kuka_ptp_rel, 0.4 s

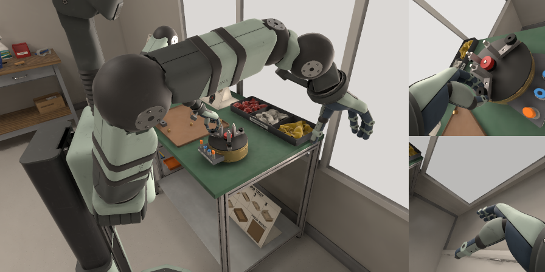R joints 168 24 26 92 45 -35 -29, 525 -250 458, 0 0 -100, 100 0 0, 81, tips 13 -10 103, 18 89 104, 3 89 105, -11 90 102. L joints 140 27 -38 121 -33 16 -45, 420 407 111, 1 1 -100, -100 1 -1, 17, tips 13 -24 105, 21 -52 106, 5 -54 106, -8 -36 47. Torso joints 798. Base. Camera 180 -625 762, 16 83 -54, 97 -23 -7

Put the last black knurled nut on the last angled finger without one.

L: PTP_REL {A1 -0.04, A2 -0.99, A3 0.54, A4 0.54, A5 1.91, A6 1.41, A7 3.64}
L: GRIP(17.6)
L: SET_thumb({thumb_x 2.2, thumb_y 13.4, thumb_z 3.3})
L: SET_index({index_x 1.9, index_y -8.6, index_z 2.4})
L: SET_middle({middle_x 0.2, middle_y -7.7, middle_z 2.4})
